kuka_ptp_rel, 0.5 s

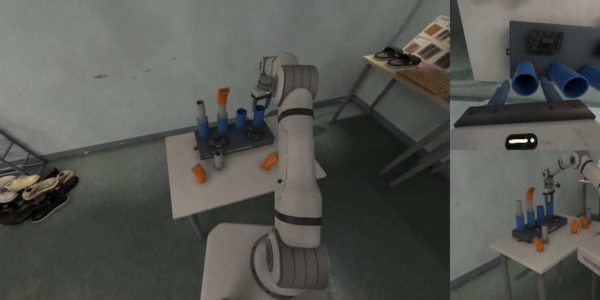R joints -1 53 62 0 65 153, 755 12 167, 0 0 -100, -47 88 0, 66. Torso joints 448. Base. Camera -1 155 753, 62 4 -79, 6 -100 0

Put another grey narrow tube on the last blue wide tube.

PTP_REL {A1 6.87, A2 -11.61, A3 16.06, A4 0.28, A5 -4.74, A6 -43.17}
GRIP(55.3)
